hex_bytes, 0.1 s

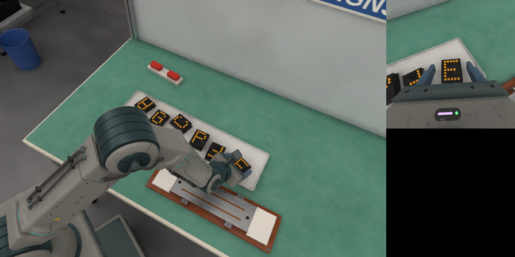R 196 850 405, 60 62 50, 64 0 -77, 78. Base. Camera 900, 3 84 55, 100 -4 0

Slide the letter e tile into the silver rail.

7DC7FB83F7E180F80568D800800800
